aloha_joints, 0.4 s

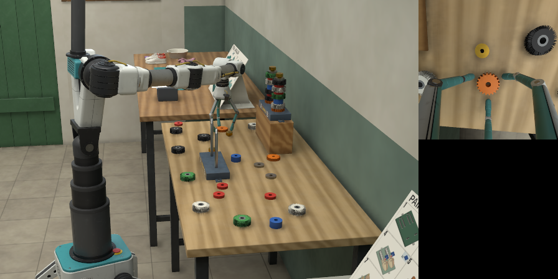R joints 87 -11 -89 25 -95 85 77, 678 141 13, 0 0 -100, -76 65 0, 76, tips 0 -44 200, 38 22 200, -38 22 200. Torso joints 303. Base. Camera -484 -2220 917, 40 85 -34, 91 -42 0
[1.515, -0.193, -1.551, 0.440, -1.666, 1.476, 1.348, 0.43, 0.000, -0.044, 0.200, 0.038, 0.022, 0.200, -0.038, 0.022, 0.200, 0.303, 0.000, 0.000, 0.000]

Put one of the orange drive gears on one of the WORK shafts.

[1.512, -0.199, -1.552, 0.428, -1.666, 1.473, 1.342, 0.44, 0.000, -0.044, 0.199, 0.039, 0.022, 0.200, -0.039, 0.022, 0.200, 0.303, 0.000, 0.000, 0.000]
